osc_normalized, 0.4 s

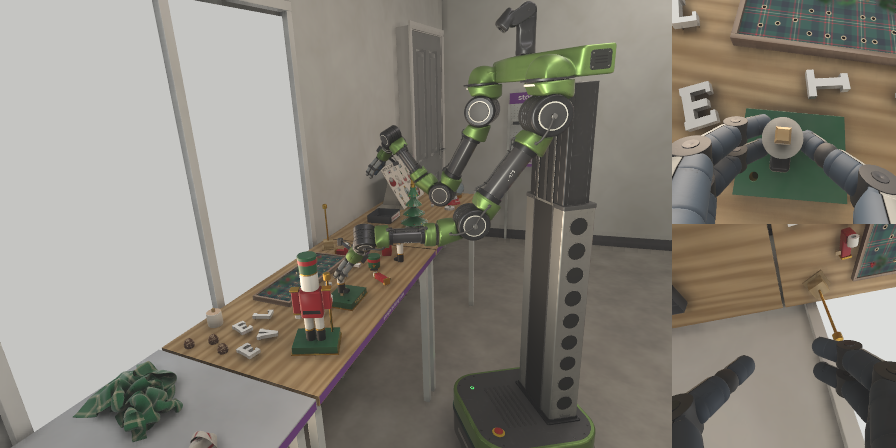R 478 -572 1213, 50 -31 -81, 60 80 7, 48, tips 0 -33 145, 12 31 146, -12 32 146. L 711 11 958, 52 -29 -80, -51 -86 -2, 21, tips 0 19 145, 12 -19 146, -12 -19 147. Base. Camera 790 1430 1597, -5 -95 -30, -99 8 -9

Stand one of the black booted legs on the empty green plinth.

[0.000, 0.000, 0.000, 0.000, 0.000, 0.000, 0.24, 0.000, 0.000, 0.000, 0.000, 0.000, 0.000, 0.000, 0.000, 0.000, 0.001, -0.004, -0.066, 0.000, 0.000, 0.000, 0.90, 0.000, 0.000, 0.000, 0.000, 0.000, 0.000, 0.000, 0.000, 0.000, 0.000, 0.000, 0.000]
